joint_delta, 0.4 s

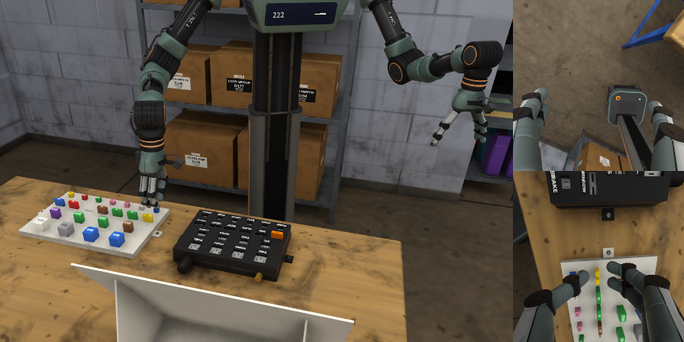R joints 3 39 83 37 -83 24, 442 -492 77, 7 -4 -100, 87 -48 8, 23, tips 0 -21 146, 12 19 147, -12 19 146. L joints 22 20 93 21 -115 91, 511 352 204, 0 0 -100, 0 -100 0, 126, tips 0 75 145, 12 -74 147, -12 -74 147. Torso joints 916. Base. Camera 1396 -466 678, -85 22 -48, 24 97 1

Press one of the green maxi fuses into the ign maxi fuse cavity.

R453574429591590443501t500500500i500500500m500500500 L501499498499501499500 B500500500
